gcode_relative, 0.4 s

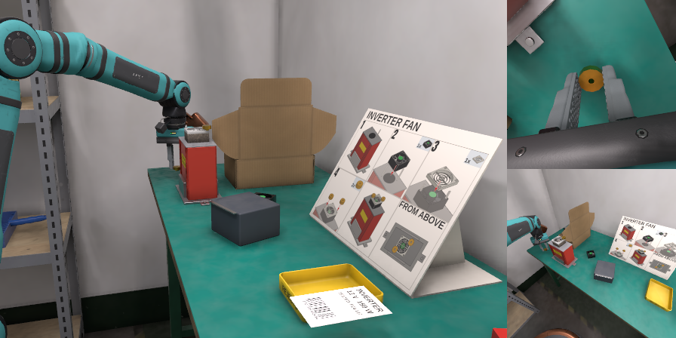R 750 162 48, 0 -1 -100, -59 81 -1, 24. Camera -136 -1016 411, 70 67 -25, 69 -72 0

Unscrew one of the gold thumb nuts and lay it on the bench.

G91 G1 X0.4 Y-0.1 Z-15.1 A0.0 B0.0 C0.0 S12.0
